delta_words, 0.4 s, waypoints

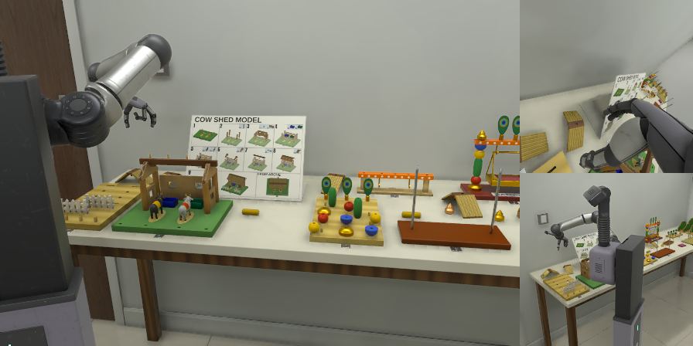R -408 278 1391, -3 98 17, 99 0 15, 67, tips 12 0 104, 20 79 105, 5 79 105, -9 34 55. Base. Camera 1296, -1 32 95, 100 3 0

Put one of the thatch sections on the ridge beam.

R right 56 down 103 away 28 cw 28 close 1t500500500i500500500m500500500r500500499 B500500500
